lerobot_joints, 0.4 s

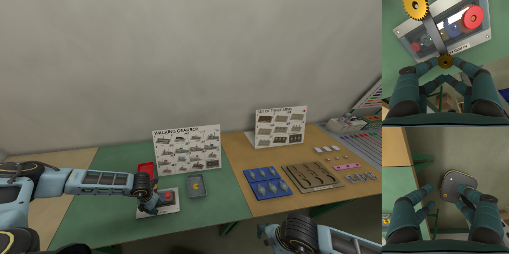R joints 52 76 -100 133 -132 65 49, 261 -255 129, -1 0 -100, -95 -32 0, 41, tips 19 -29 131, 19 28 131, -19 28 131, -19 -29 131. L joints 56 64 -104 119 -126 63 -29, 300 240 93, -5 1 -100, -10 -100 0, 22, tips 19 19 131, 19 -19 131, -19 -5 127, -19 5 127. Torso joints 831. Base. Camera 135 16 779, 74 15 -66, 20 -98 0
{"right_j1.pos": 52.3, "right_j2.pos": 75.7, "right_j3.pos": -100.4, "right_j4.pos": 133.0, "right_j5.pos": -131.9, "right_j6.pos": 64.7, "right_j7.pos": 49.4, "right_grip.pos": 37, "right_thumb_x.pos": 18.8, "right_thumb_y.pos": -29.0, "right_thumb_z.pos": 131.3, "right_index_x.pos": 18.6, "right_index_y.pos": 28.4, "right_index_z.pos": 130.8, "right_middle_x.pos": -18.6, "right_middle_y.pos": 28.4, "right_middle_z.pos": 131.2, "right_ring_x.pos": -18.6, "right_ring_y.pos": -29.1, "right_ring_z.pos": 130.6, "left_j1.pos": 56.4, "left_j2.pos": 63.7, "left_j3.pos": -103.6, "left_j4.pos": 119.2, "left_j5.pos": -125.6, "left_j6.pos": 63.3, "left_j7.pos": -29.5, "left_grip.pos": 20, "left_thumb_x.pos": 19.1, "left_thumb_y.pos": 19.1, "left_thumb_z.pos": 130.5, "left_index_x.pos": 18.6, "left_index_y.pos": -18.9, "left_index_z.pos": 130.8, "left_middle_x.pos": -18.6, "left_middle_y.pos": -5.2, "left_middle_z.pos": 126.6, "left_ring_x.pos": -18.6, "left_ring_y.pos": 5.5, "left_ring_z.pos": 126.6, "t1.pos": 830.6, "forward.pos": 0.0, "left.pos": 0.0, "turn_left.pos": 0.0}

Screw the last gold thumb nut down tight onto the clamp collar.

{"right_j1.pos": 52.2, "right_j2.pos": 75.6, "right_j3.pos": -100.5, "right_j4.pos": 132.9, "right_j5.pos": -132.0, "right_j6.pos": 64.6, "right_j7.pos": 49.5, "right_grip.pos": 37, "right_thumb_x.pos": 18.8, "right_thumb_y.pos": -29.0, "right_thumb_z.pos": 131.3, "right_index_x.pos": 18.6, "right_index_y.pos": 28.7, "right_index_z.pos": 130.9, "right_middle_x.pos": -18.6, "right_middle_y.pos": 28.8, "right_middle_z.pos": 131.2, "right_ring_x.pos": -18.6, "right_ring_y.pos": -29.5, "right_ring_z.pos": 130.6, "left_j1.pos": 64.3, "left_j2.pos": 63.4, "left_j3.pos": -112.0, "left_j4.pos": 118.3, "left_j5.pos": -126.1, "left_j6.pos": 61.6, "left_j7.pos": -87.9, "left_grip.pos": 6, "left_thumb_x.pos": 18.9, "left_thumb_y.pos": 0.0, "left_thumb_z.pos": 122.5, "left_index_x.pos": 18.6, "left_index_y.pos": 11.0, "left_index_z.pos": 115.9, "left_middle_x.pos": -18.6, "left_middle_y.pos": 9.9, "left_middle_z.pos": 117.5, "left_ring_x.pos": -18.6, "left_ring_y.pos": -8.6, "left_ring_z.pos": 118.5, "t1.pos": 831.5, "forward.pos": 0.0, "left.pos": 0.0, "turn_left.pos": 0.0}
